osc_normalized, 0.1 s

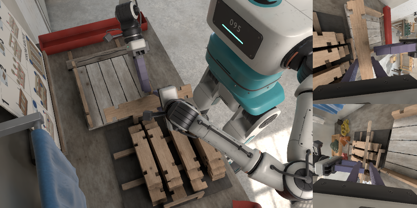R 426 -65 996, 12 69 -71, -12 -70 -70, 34. L 401 -15 965, -12 -70 -71, -12 -70 71, 49. Base. Camera 658 411 1709, -27 -47 -84, -87 49 1

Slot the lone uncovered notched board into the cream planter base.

[0.000, 0.001, -0.003, 0.000, 0.000, 0.000, 0.47, 0.000, 0.000, 0.000, 0.000, 0.000, 0.000, 0.38, 0.000, 0.000, 0.000]
